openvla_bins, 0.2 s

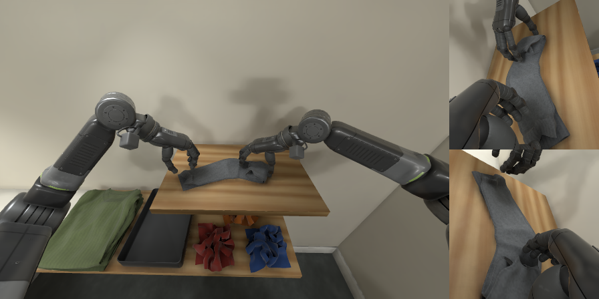R 106 63 515, -9 78 62, -87 -36 32, 86, tips 15 -4 124, 21 97 125, 4 97 126, -12 98 121, -27 96 107. L -127 54 462, 2 81 59, -91 26 -33, 36, tips 15 -21 124, 21 -73 125, 4 -72 126, -13 -73 121, -28 -75 109. Base. Head 0 35. Camera 707, 0 -81 -58

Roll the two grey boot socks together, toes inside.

128 130 129 127 128 128 228 128 128 128 128 128 128 128 128 128 128 128 128 128 128 128 128 128 128 128 128 128 96 128 128 128 128 128 128 128 128 128 128 128 128 128 128 128 128 128 128 128 128
